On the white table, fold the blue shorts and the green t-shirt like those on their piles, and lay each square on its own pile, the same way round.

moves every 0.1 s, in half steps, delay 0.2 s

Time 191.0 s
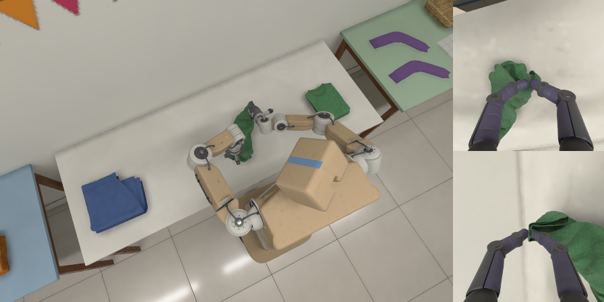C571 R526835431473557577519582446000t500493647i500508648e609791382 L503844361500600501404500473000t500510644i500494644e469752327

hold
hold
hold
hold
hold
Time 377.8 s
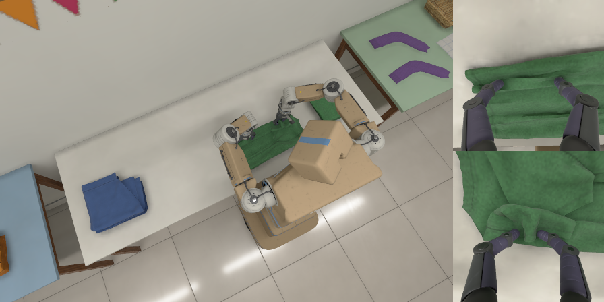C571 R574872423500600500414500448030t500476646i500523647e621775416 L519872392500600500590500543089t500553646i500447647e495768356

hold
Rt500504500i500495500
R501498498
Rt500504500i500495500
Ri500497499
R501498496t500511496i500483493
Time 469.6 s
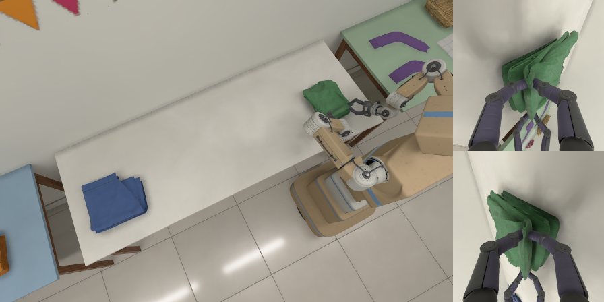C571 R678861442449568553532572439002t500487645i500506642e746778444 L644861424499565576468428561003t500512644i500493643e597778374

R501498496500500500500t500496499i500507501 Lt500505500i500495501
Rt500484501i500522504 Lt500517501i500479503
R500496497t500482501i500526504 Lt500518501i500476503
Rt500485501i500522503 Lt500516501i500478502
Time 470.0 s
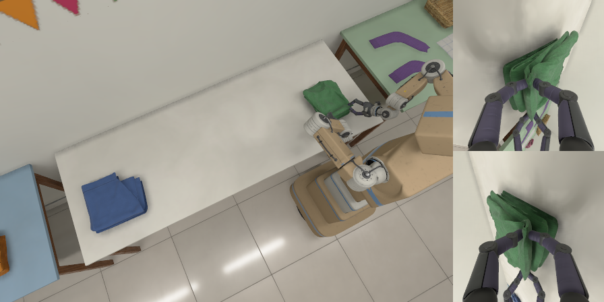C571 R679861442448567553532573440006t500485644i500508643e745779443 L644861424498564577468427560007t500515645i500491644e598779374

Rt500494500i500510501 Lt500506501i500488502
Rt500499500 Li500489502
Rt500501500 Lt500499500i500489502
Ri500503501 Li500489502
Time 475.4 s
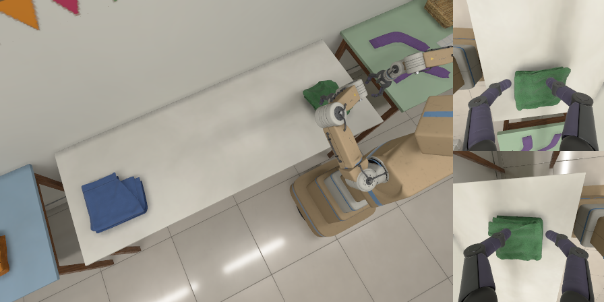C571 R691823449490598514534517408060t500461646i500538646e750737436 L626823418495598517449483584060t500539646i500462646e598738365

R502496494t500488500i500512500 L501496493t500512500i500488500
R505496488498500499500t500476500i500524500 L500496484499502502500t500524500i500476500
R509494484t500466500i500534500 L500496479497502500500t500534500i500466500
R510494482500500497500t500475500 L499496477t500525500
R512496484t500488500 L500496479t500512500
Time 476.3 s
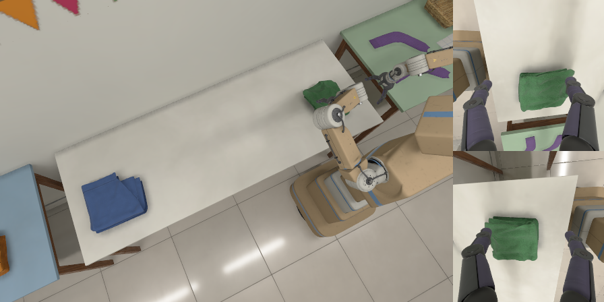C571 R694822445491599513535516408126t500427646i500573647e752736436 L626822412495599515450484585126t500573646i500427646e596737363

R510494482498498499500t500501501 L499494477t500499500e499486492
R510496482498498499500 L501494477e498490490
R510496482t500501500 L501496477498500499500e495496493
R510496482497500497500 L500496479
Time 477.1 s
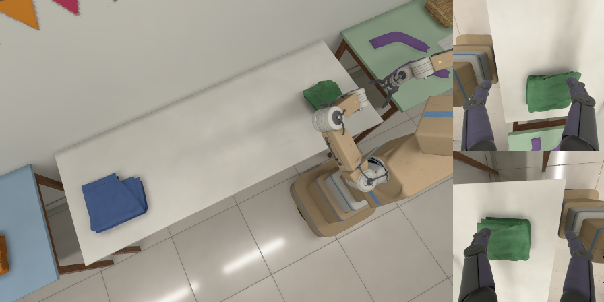C571 R698822439493599511537513408126t500426646i500574647e754735436 L626821404496599513452487587126t500575646i500426646e593733359

R510494482498500499500 L500496479497502500500
R510494485498498499500 L500496479
R512496484498498499500 L500496479
R510496482 L500494479498500499500
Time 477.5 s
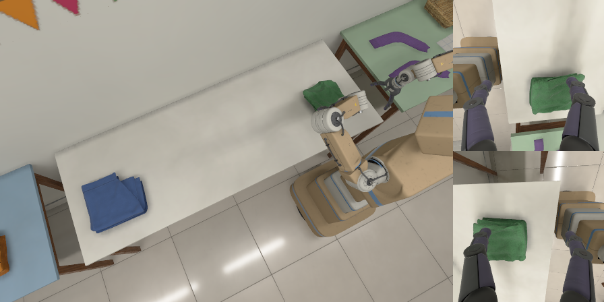C571 R700821435494599511537512408126t500426646i500574647e755734435 L626821400496599511452488587126t500575646i500426646e592733357

R510496482498500499500 L500494479497502500500
R510496482497498497500 L499496477497502500500
R512496484 L500496479
R509494484 L500496479497500500500
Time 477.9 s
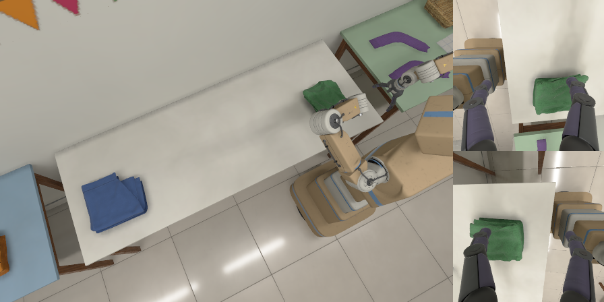C571 R703821432495599510538511408126t500426646i500574647e756734435 L626820395496599510453489588126t500575646i500426646e590732355

R509494484498500499500 L501496477497502500500
R509496487 L502496483
L501498490
hold
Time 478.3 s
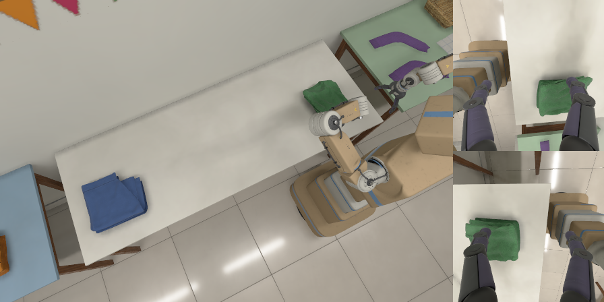C571 R705820429496600508539509409126t500426646i500574647e757733435 L625820391496600508454491588126t500575646i500426646e589732353

hold
hold
hold
hold
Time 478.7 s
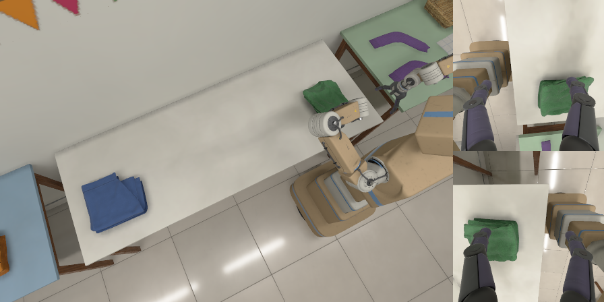C571 R705820429496600508539509408126t500426646i500574647e757733435 L625820390496600508454491588126t500575646i500426646e589732353

hold
hold
hold
hold
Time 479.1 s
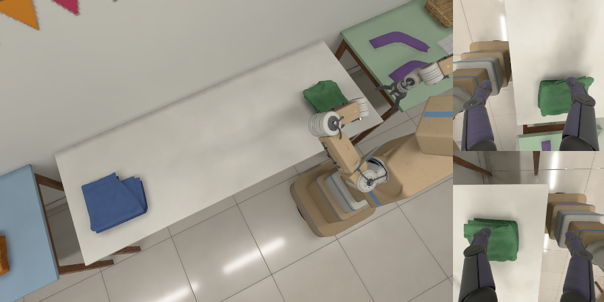C571 R705820429496600508539509409126t500426646i500574647e757733435 L625820390496600508454491588126t500575646i500426646e589732353

hold
hold
hold
hold
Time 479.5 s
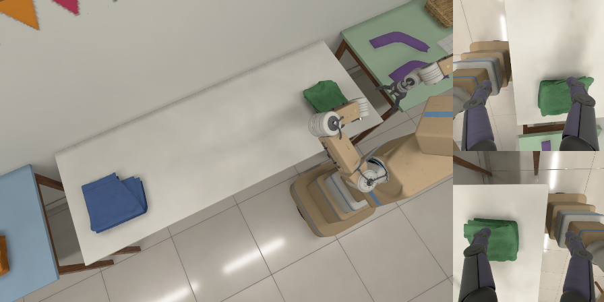C571 R705820429496600508539509409126t500426646i500574647e757733435 L625820390496600508454491588126t500575646i500426646e589732353

done
